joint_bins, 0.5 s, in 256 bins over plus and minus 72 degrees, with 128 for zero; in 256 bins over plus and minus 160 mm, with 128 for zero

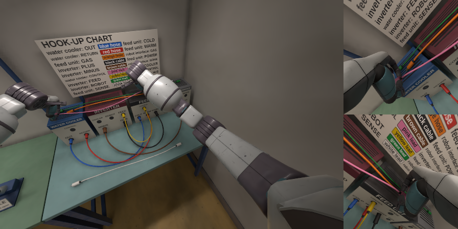R joints 65 7 -43 78 9 -83 20, 876 16 258, 16 -27 -95, 96 25 9, 2, tips 24 41 133, 27 72 136, 9 56 78. L joints 63 63 -54 98 34 -73 41, 748 512 248, 2 31 -95, -98 -20 -9, 1, tips 23 -42 132, 28 -72 135, 9 -56 79. Torso joints 553. Base. Camera 132 -17 736, 70 -15 -70, -21 -98 0

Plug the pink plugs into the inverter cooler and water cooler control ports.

117 135 125 160 135 117 120 0 129 135 124 129 122 123 128 128 128 120 147 127 156 136 134 126 0 128 128 128 128 128 128 128 128 128 128 128 128 128
